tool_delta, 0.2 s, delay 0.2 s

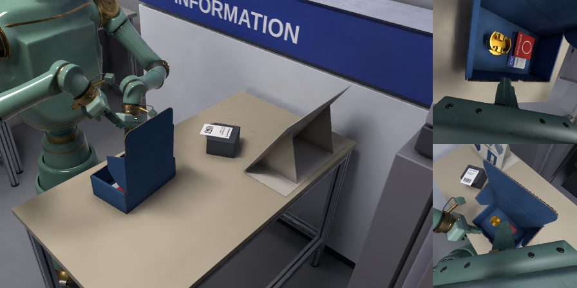R -266 677 1037, 58 80 16, 34 -6 -94, 0. L -282 867 1173, -8 88 -47, -55 -44 -71, 0. Base. Camera 961, 2 58 81, 100 -3 0

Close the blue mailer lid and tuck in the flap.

R542517483525501460515 L498497505501499500500 B500500500
